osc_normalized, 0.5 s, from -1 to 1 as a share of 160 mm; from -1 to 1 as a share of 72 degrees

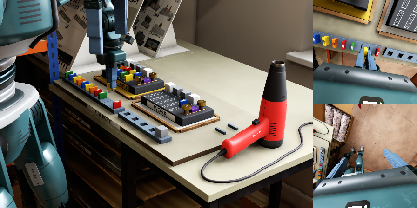R 405 -299 1249, 0 0 -100, 0 -100 0, 110. L 146 405 875, -1 0 -100, 78 -63 -1, 8. Base. Camera 701 -1093 1491, -24 89 -40, 96 26 1

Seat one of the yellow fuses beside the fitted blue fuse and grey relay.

[0.000, 0.000, 0.000, 0.000, 0.000, 0.000, -1.00, 0.744, 0.027, 0.054, 0.003, 0.000, 0.001, 1.00, 0.000, 0.000, 0.000]
